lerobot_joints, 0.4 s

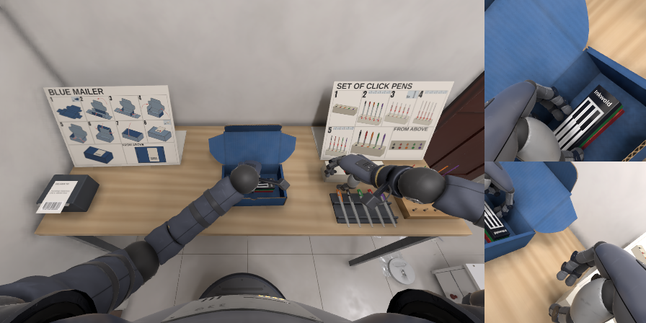R joints 35 85 -66 127 35 -27 43, 434 -285 142, 16 8 -98, 88 44 18, 32, tips 15 23 125, 23 70 126, 7 70 125, -10 40 66, -21 39 60. L joints 21 5 -52 98 -5 -79 43, 481 -41 42, 0 0 -100, -98 19 0, 46, tips 15 -16 124, 24 -77 125, 7 -77 125, -10 -40 65, -21 -39 58. Torso joints 770. Base. Head 0 54. Camera 123 0 671, 58 0 -81, 0 -100 0
{"right_j1.pos": 35.4, "right_j2.pos": 84.6, "right_j3.pos": -66.2, "right_j4.pos": 127.0, "right_j5.pos": 34.9, "right_j6.pos": -26.9, "right_j7.pos": 42.6, "right_grip.pos": 33, "right_thumb_x.pos": 15.0, "right_thumb_y.pos": 23.5, "right_thumb_z.pos": 124.7, "right_index_x.pos": 23.5, "right_index_y.pos": 70.1, "right_index_z.pos": 125.7, "right_middle_x.pos": 6.5, "right_middle_y.pos": 69.9, "right_middle_z.pos": 125.4, "right_ring_x.pos": -10.2, "right_ring_y.pos": 40.3, "right_ring_z.pos": 66.3, "right_little_x.pos": -21.3, "right_little_y.pos": 39.1, "right_little_z.pos": 59.6, "left_j1.pos": 21.2, "left_j2.pos": 4.9, "left_j3.pos": -51.5, "left_j4.pos": 97.5, "left_j5.pos": -5.1, "left_j6.pos": -78.9, "left_j7.pos": 42.7, "left_grip.pos": 48, "left_thumb_x.pos": 15.3, "left_thumb_y.pos": -15.8, "left_thumb_z.pos": 124.2, "left_index_x.pos": 24.0, "left_index_y.pos": -77.4, "left_index_z.pos": 125.4, "left_middle_x.pos": 6.6, "left_middle_y.pos": -77.1, "left_middle_z.pos": 125.4, "left_ring_x.pos": -10.1, "left_ring_y.pos": -40.4, "left_ring_z.pos": 64.6, "left_little_x.pos": -21.2, "left_little_y.pos": -39.0, "left_little_z.pos": 57.9, "t1.pos": 770.0, "forward.pos": 0.0, "left.pos": 0.0, "turn_left.pos": 0.0, "pan.pos": -0.1, "tilt.pos": 54.3}

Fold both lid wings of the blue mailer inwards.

{"right_j1.pos": 43.6, "right_j2.pos": 75.6, "right_j3.pos": -64.4, "right_j4.pos": 120.3, "right_j5.pos": 54.4, "right_j6.pos": -39.9, "right_j7.pos": 36.1, "right_grip.pos": 29, "right_thumb_x.pos": 15.0, "right_thumb_y.pos": 25.7, "right_thumb_z.pos": 124.7, "right_index_x.pos": 23.5, "right_index_y.pos": 67.8, "right_index_z.pos": 125.5, "right_middle_x.pos": 6.5, "right_middle_y.pos": 67.9, "right_middle_z.pos": 125.3, "right_ring_x.pos": -9.2, "right_ring_y.pos": 40.3, "right_ring_z.pos": 66.3, "right_little_x.pos": -21.3, "right_little_y.pos": 39.1, "right_little_z.pos": 60.4, "left_j1.pos": 24.9, "left_j2.pos": 7.3, "left_j3.pos": -49.0, "left_j4.pos": 107.4, "left_j5.pos": 1.6, "left_j6.pos": -89.5, "left_j7.pos": 42.2, "left_grip.pos": 39, "left_thumb_x.pos": 15.3, "left_thumb_y.pos": -20.8, "left_thumb_z.pos": 124.2, "left_index_x.pos": 24.0, "left_index_y.pos": -72.4, "left_index_z.pos": 125.4, "left_middle_x.pos": 6.6, "left_middle_y.pos": -72.3, "left_middle_z.pos": 125.3, "left_ring_x.pos": -10.2, "left_ring_y.pos": -40.2, "left_ring_z.pos": 65.9, "left_little_x.pos": -21.2, "left_little_y.pos": -39.0, "left_little_z.pos": 59.9, "t1.pos": 769.2, "forward.pos": 0.0, "left.pos": 0.0, "turn_left.pos": 0.0, "pan.pos": -0.1, "tilt.pos": 54.3}
